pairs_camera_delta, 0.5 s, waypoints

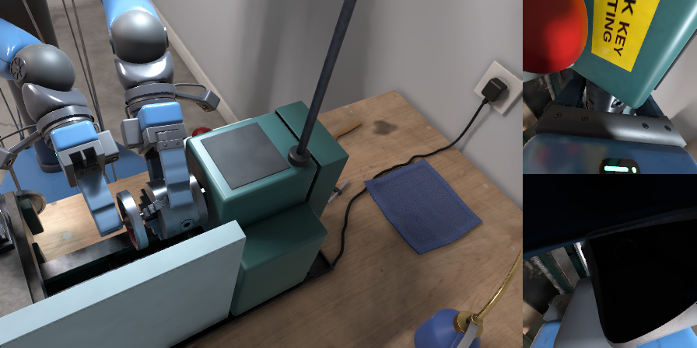R -194 62 538, 44 89 -13, 33 -29 -90, 9. L -120 35 573, 21 98 -1, 41 -10 -91, 81. Camera 682, 14 -62 -78

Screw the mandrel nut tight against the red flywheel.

R: position x=+1 y=+2 z=-3 rotation rx=+32.6 ry=-11.4 rz=+9.2 grip=-9 | L: position x=+0 y=+1 z=+0 rotation rx=+0.2 ry=+0.5 rz=+0.0 grip=-10
